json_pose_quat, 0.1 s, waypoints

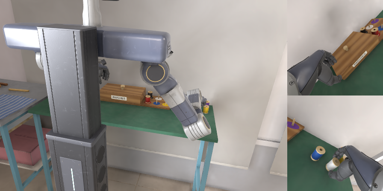R 588 -401 34, 30 -7 -95, 92 -23 31, 45, tips 15 17 124, 24 77 126, 6 76 125, -10 40 66, -21 39 59. L 562 212 163, 11 0 -99, -97 24 -10, 45, tips 15 -16 125, 20 -77 125, 4 -76 125, -12 -77 121, -27 -79 109. Base. Camera -645 -347 631, 89 21 -40, 24 -97 4
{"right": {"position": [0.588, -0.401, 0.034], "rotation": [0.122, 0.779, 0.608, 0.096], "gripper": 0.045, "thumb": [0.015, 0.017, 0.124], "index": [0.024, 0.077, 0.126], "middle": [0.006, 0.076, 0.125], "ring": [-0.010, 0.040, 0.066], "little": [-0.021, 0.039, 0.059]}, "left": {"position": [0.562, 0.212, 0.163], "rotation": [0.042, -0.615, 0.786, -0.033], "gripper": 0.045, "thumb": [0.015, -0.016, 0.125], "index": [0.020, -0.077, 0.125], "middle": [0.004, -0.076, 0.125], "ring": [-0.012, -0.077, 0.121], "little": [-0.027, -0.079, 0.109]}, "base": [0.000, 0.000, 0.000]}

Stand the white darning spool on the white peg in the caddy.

{"right": {"position": [0.588, -0.402, 0.034], "gripper": 0.036, "thumb": [0.015, 0.021, 0.124], "index": [0.024, 0.072, 0.125], "middle": [0.006, 0.071, 0.125], "ring": [-0.010, 0.041, 0.066], "little": [-0.022, 0.039, 0.059]}, "left": {"position": [0.563, 0.212, 0.162], "gripper": 0.046, "index": [0.020, -0.078, 0.125], "ring": [-0.013, -0.077, 0.121], "little": [-0.028, -0.079, 0.109]}}
